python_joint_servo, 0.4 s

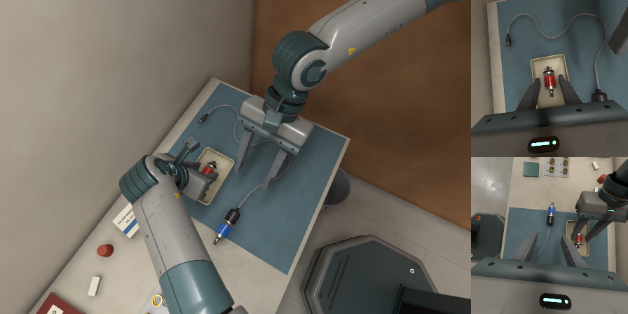R joints 110 25 -118 87 -52 50 -40, 677 -27 149, 3 45 -89, 100 -7 0, 62. L joints 85 6 -94 35 -65 71 -67, 808 -4 41, -1 -45 -89, -100 2 0, 48. Torso joints 641. Camera 616 140 650, 21 -34 -92, -87 -50 -2
right.servo_j([1.916, 0.429, -2.064, 1.522, -0.914, 0.871, -0.696])
right.gripper.move(0.062)
left.servo_j([1.482, 0.102, -1.634, 0.619, -1.135, 1.245, -1.172])
left.gripper.move(0.048)
torso.move(0.641)

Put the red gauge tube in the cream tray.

left.servo_j([1.592, 0.165, -1.609, 0.691, -1.115, 1.343, -1.120])
left.gripper.move(0.062)
